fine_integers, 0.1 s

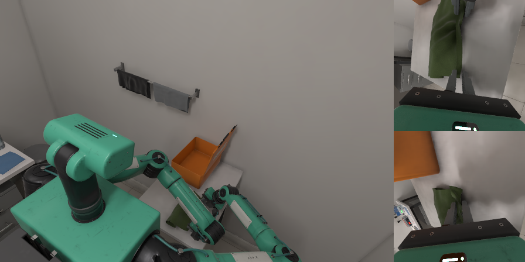R 564 -126 24, 0 59 -81, 1 -81 -59, 14. L 411 -151 25, 26 57 -78, 0 -81 -59, 14. Base. Camera -138 -368 1063, 72 33 -61, 49 -87 10
56379,-12647,2396,-25113,-80,-36,1406,41068,-15060,2532,-24930,1065,-3257,1415,0,0,0

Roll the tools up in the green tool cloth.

56394,-13331,2587,-25112,-78,-34,1406,41062,-15119,2539,-24940,1059,-3262,1715,5,-12,3
